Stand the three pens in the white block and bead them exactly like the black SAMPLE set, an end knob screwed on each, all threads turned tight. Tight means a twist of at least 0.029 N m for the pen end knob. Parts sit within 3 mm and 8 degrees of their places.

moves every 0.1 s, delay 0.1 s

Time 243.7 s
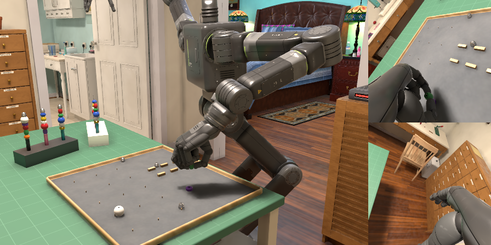C516 R405484668500600499404499473096t515488623i521606624m504606625r487607622l472604602e486467718 L502590462501600500599500515002t518466606i518442608m506455563r490458556l478458551e592514490

L457482530500507501500
L459483531500506501500e475506483
L460483533500506500500e474509483
L461483533500507500500
L461484535500507500500
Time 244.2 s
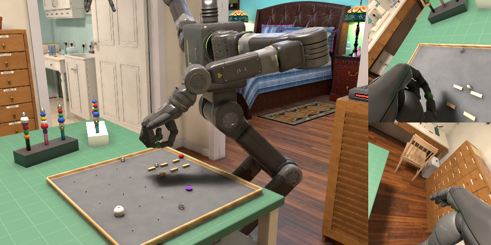C516 R405484668500600499404499473096t515488623i521606624m504606625r487607622l472604602e486467718 L480580477500600499600500503002t518466606i518442608m506455563r490457556l478458551e578517480

L462484535500507500500
L463484536500506500500
L464485537500506500500
L464485538500506500500
L465485539500506500500
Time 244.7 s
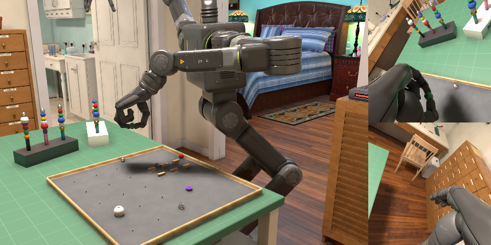C516 R405484668500600499404499473096t515488623i521606624m504606625r487607622l472604602e486467718 L460572496500600499600500491002t518466606i518442608m506455563r490457556l478458551e556520472

L466486539500505501500
L466486541501504501500e449501497
L468487541500503500500
L469487542500502500500
L470488543
